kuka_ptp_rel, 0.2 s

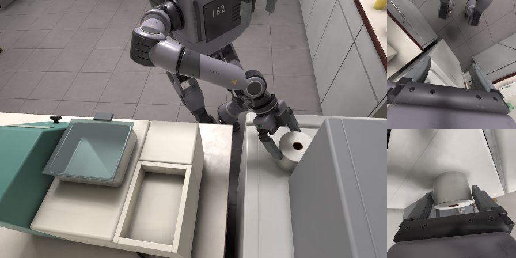R joints -66 147 54 83 86 -39 46, 641 -207 55, 61 14 -78, -20 98 2, 94. L joints 135 -1 -93 75 -46 98 -103, 338 -46 257, 0 0 -100, 0 100 0, 94. Torso joints 275. Camera 793 -570 648, -51 26 -82, 59 80 -12

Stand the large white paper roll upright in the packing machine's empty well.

R: PTP_REL {A1 0.33, A2 -1.04, A3 0.09, A4 0.99, A5 0.39, A6 0.41, A7 -1.62}
L: PTP_REL {A1 0.04, A2 -0.01, A3 0.02, A4 0.04, A5 0.02, A6 0.00, A7 0.05}
